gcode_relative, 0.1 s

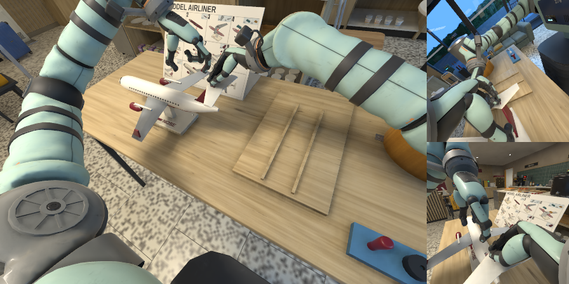R 485 275 219, -47 58 -67, 77 64 1, 0, tips 11 33 103, 18 40 105, 3 40 103. L 457 315 251, -15 -1 -99, -29 96 3, 39, tips 12 -4 96, 13 -75 97, 5 -36 62. Base. Head 32 42. Camera 168 46 472, 48 39 -79, 52 -85 -11

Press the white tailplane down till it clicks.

T1 G91 G1 X0.0 Y-0.1 Z-1.8
T2 G91 G1 X0.0 Y0.0 Z0.0 A0.0 B0.0 C0.0 S38.8
